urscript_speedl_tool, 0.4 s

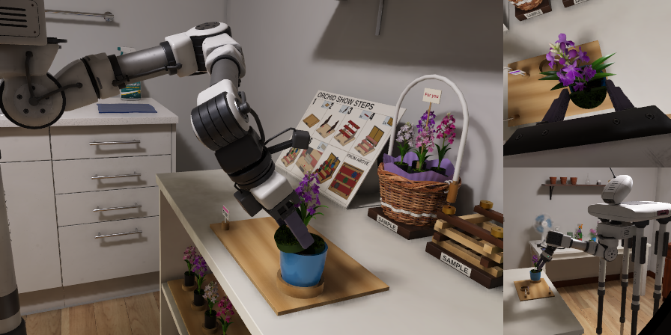R 83 281 616, 54 81 24, 39 0 -92, 67. Base. Camera 398, 2 28 96, 100 -6 0

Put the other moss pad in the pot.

speedl(in_tool([0.015, -0.001, 0.030, 0.00, 0.00, 0.00]), a=5)
rq_move(112)
set_base([0.000, 0.000, 0.000])
